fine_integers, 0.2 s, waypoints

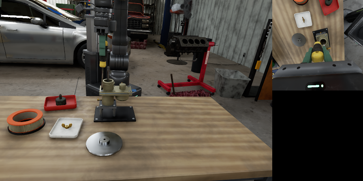R 323 -366 293, -1 -1 -100, -62 78 0, 31. Base. Camera 863 -846 439, -56 73 -39, 77 63 7
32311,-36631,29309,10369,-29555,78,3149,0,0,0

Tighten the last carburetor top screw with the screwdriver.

32456,-36804,29061,2229,-31231,22,36,9,13,0
